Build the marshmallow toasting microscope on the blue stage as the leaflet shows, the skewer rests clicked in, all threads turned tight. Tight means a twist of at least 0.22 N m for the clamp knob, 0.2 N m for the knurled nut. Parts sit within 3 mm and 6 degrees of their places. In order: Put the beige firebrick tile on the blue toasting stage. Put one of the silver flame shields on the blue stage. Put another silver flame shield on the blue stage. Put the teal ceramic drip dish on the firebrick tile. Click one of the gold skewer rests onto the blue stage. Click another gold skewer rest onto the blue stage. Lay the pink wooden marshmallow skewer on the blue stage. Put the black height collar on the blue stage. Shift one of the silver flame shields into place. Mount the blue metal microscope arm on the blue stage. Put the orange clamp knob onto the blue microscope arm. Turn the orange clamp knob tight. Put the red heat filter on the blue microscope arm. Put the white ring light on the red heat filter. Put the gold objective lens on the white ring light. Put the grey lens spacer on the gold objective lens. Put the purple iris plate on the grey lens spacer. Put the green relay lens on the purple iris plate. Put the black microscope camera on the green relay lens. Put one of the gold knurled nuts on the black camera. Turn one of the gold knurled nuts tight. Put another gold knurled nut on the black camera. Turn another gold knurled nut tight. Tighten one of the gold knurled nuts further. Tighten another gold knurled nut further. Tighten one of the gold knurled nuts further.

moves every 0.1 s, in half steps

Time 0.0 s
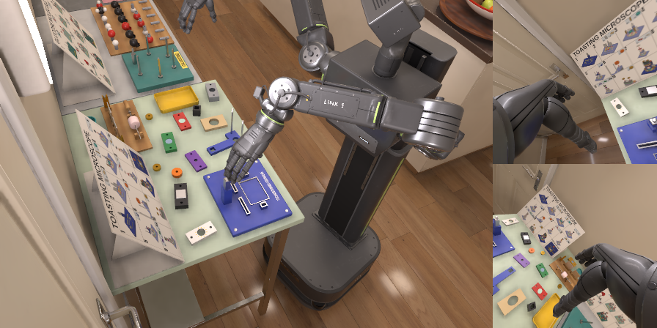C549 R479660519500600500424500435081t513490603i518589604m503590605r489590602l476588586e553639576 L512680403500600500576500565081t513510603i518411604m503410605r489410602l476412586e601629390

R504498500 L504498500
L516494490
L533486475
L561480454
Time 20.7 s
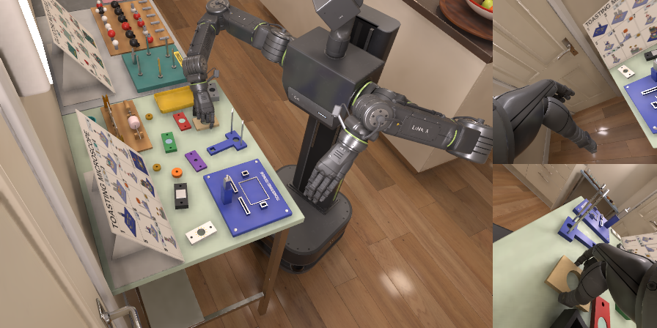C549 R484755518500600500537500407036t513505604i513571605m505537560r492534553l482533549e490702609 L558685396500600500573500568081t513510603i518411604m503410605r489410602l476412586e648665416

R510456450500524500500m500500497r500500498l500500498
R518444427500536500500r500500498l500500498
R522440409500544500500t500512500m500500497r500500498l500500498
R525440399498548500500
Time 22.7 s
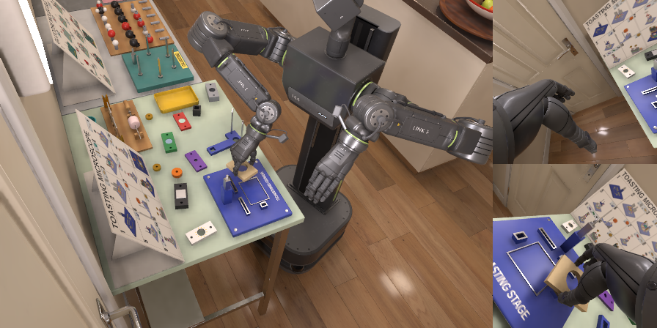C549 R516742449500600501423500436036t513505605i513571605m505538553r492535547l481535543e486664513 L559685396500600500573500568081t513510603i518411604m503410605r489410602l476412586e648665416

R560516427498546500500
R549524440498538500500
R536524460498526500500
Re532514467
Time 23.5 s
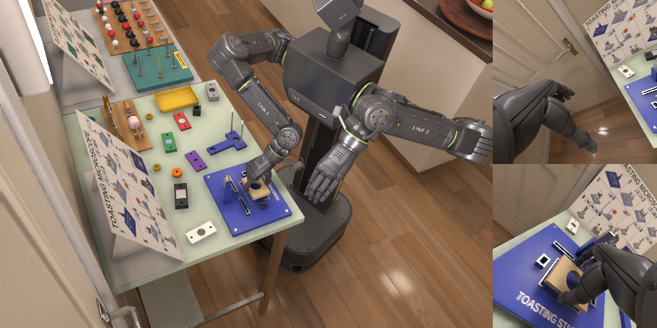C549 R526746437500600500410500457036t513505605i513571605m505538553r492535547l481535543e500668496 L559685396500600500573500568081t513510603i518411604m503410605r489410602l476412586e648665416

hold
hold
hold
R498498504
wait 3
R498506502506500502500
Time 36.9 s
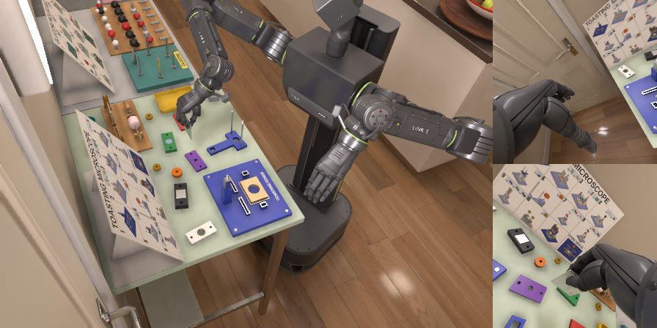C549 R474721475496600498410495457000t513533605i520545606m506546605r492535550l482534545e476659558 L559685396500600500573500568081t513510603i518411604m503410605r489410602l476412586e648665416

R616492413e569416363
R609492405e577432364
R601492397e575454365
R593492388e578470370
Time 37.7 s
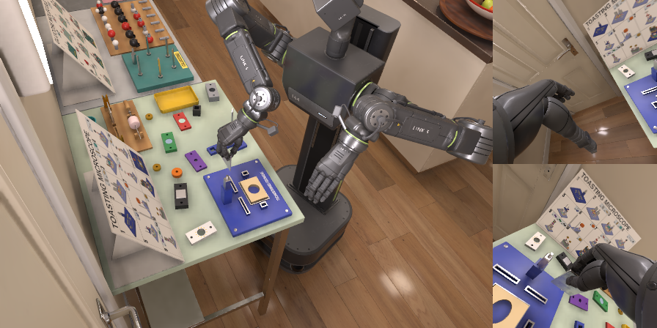C549 R505718441496600499409495458000t513533605i520545606m506546605r492535550l482534545e499645516 L559685396500600500573500568081t513510603i518411604m503410605r489410602l476412586e648665416

R578498380e553556390
R571510389496500500500e535580396
R552534418e514590415
R530552449e501580440
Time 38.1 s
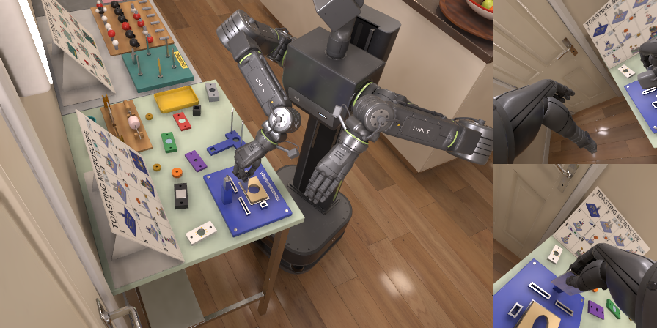C549 R516720423496600498409495458000t513533605i520545606m506546605r492535550l482534545e506655500 L559685396500600500573500568081t513510603i518411604m503410605r489410602l476412586e648665416

R513546477e496554466
R504528492e495530484
hold
hold
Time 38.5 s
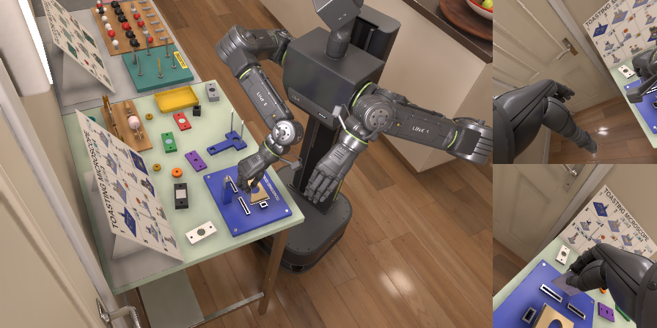C549 R518726420496600497409495458000t513533605i520545606m506546605r492535550l482534545e506662496 L559685396500600500573500568081t513510603i518411604m503410605r489410602l476412586e648665416

hold
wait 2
R500498504
R498498506
hold
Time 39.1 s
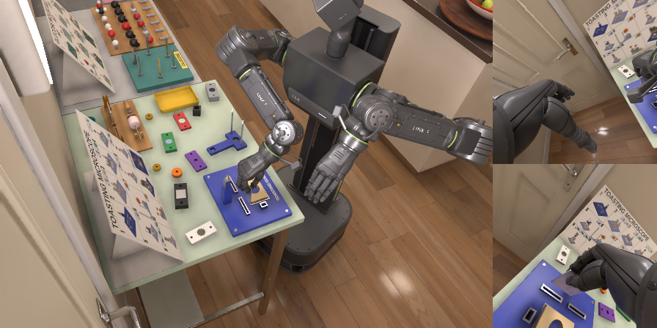C549 R518726420496600497409495458000t513533605i520545606m506546605r492535550l482534545e506662496 L559685396500600500573500568081t513510603i518411604m503410605r489410602l476412586e648665416

hold
hold
hold
R500510504500502500500
R500522504502502500500
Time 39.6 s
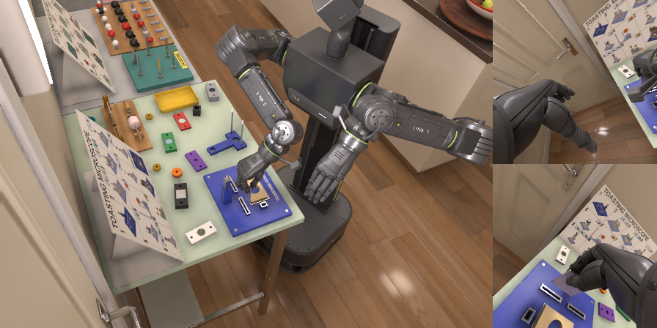C549 R518726420496600497409495458000t513533605i520545606m506546605r492535550l482534545e505662496 L559685396500600500573500568081t513510603i518411604m503410605r489410602l476412586e648665416

R500532504
R500536502502502500500
R500538504502504500500
R500536504
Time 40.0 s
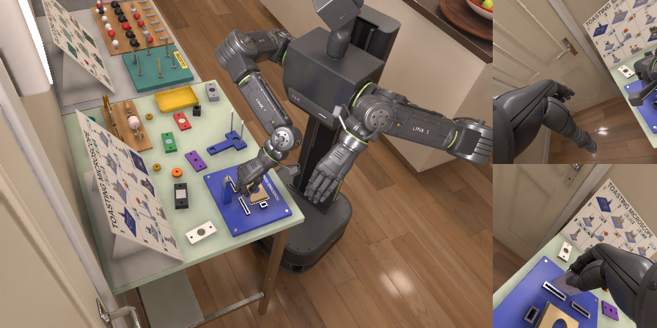C549 R518732420496600499409495459000t513533605i520545606m506546605r492535550l482534545e505665494 L559685396500600500573500568081t513510603i518411604m503410605r489410602l476412586e648665416

R500534504
R500532504500502500500
R500528502e494528490
R500524502
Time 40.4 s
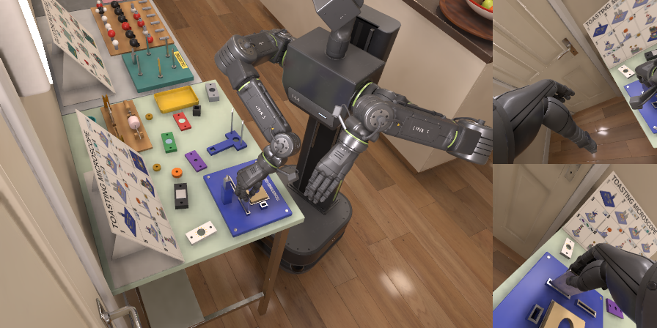C549 R518737420495600499408495461000t513533605i520545606m506546605r492535550l482534545e505668492 L559685396500600500573500568081t513510603i518411604m503410605r489410602l476412586e648665416

R500520502
R500516504
R500512504
hold
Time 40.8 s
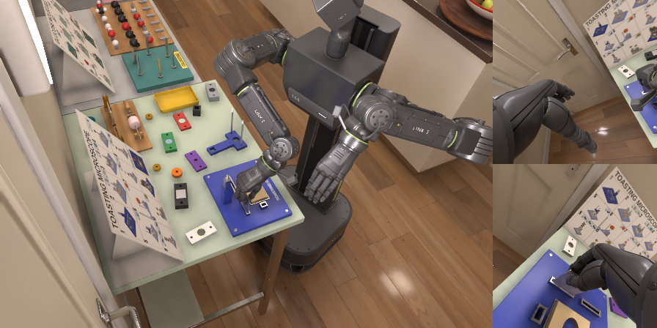C549 R518740420496600499408496461000t513533605i520545606m506546605r492535550l482534545e504671492 L559685396500600500573500568081t513510603i518411604m503410605r489410602l476412586e648665416

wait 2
Rt501505498i500497499
Rt500502500i500499500m500499500
Rt500499500i500501500m500501500
Rt500499500i499501500m500502500
Rt500498500i500502500m500502500
Rt500498500i500503500m500503500
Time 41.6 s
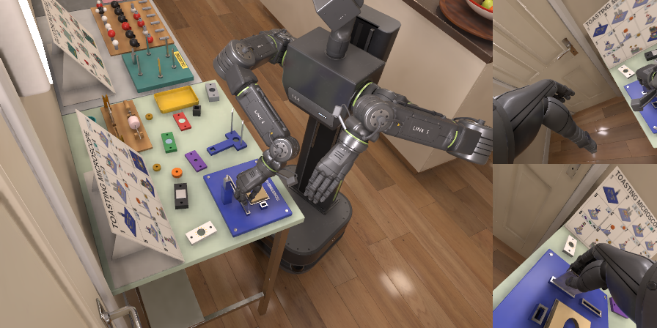C549 R517741420496600499408495461003t513531605i520546606m506547605r492535550l482534545e504671492 L559685396500600500573500568081t513510603i518411604m503410605r489410602l476412586e648665416

R502498502t500495500i500507500m500505500r500500501l500500501
Rt500494500i500507500m500506500r500499502l500499503
Rr500499504l500499503
Rl500499503
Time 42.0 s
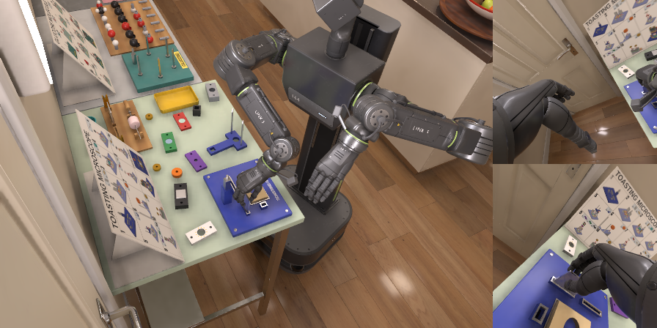C549 R518741420495600499408495461015t512526605i520553606m506553605r492534552l482533547e505671492 L559685396500600500573500568081t513510603i518411604m503410605r489410602l476412586e648665416

Rr500500503
hold
R500494504l500500501
R500472504
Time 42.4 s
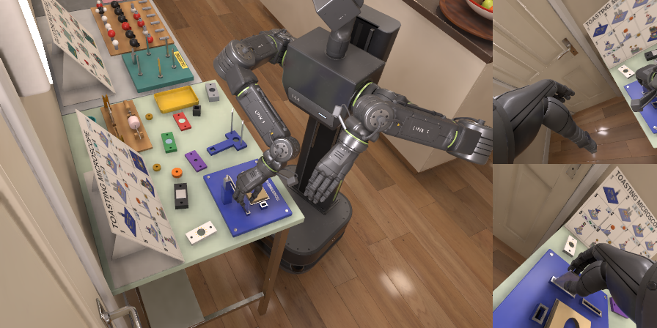C549 R518740420496600499408495461016t512525605i520554606m506554606r492534555l482533549e505671492 L559685396500600500573500568081t513510603i518411604m503410605r489410602l476412586e648665416

R500444504e510464510
R500414502i500499499e517444519
R498394504e523430525
R492386510e518428533
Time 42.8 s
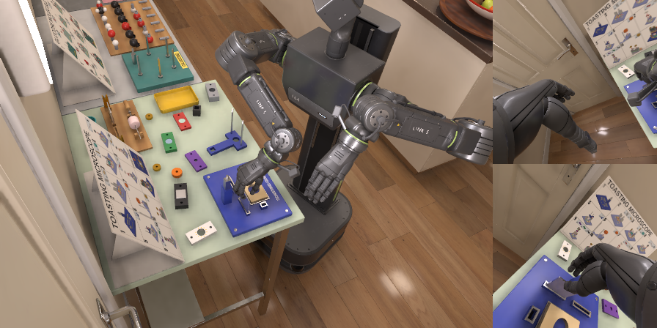C549 R518730420495600499408495461016t512525605i520553605m506554606r492534555l482533550e506663494 L559685396500600500573500568081t513510603i518411604m503410605r489410602l476412586e648665416

R477388521e506430542
R450414542502500498500e487432559
R423446562e478430575
R402476579e466438586
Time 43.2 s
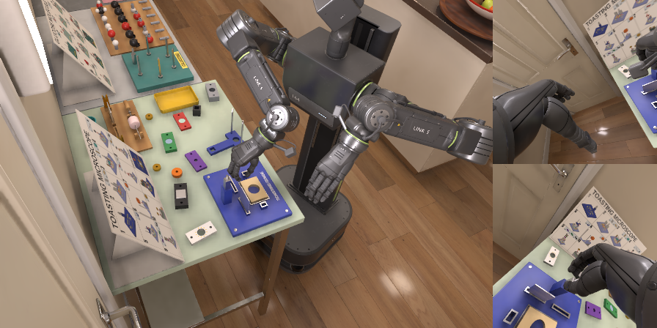C549 R511715425496600499408496461016t512525605i520553605m506554606r492534555l482533550e506652503 L559685396500600500573500568081t513510603i518411604m503410605r489410602l476412586e648665416

R392494587500500498500e452456590
R388504591e440476591
R388508591e433492593
R388510591
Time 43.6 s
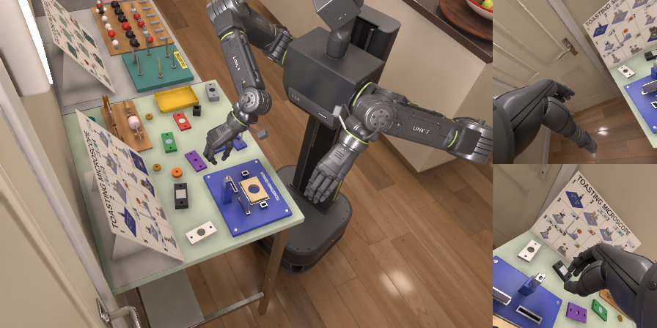C549 R494715438497600499408497460016t512525605i520553605m506554606r492534555l482533550e497646518 L559685396500600500573500568081t513510603i518411604m503410605r489410602l476412586e648665416

R388510591502498498500
R388510591
R388510591
R388512591
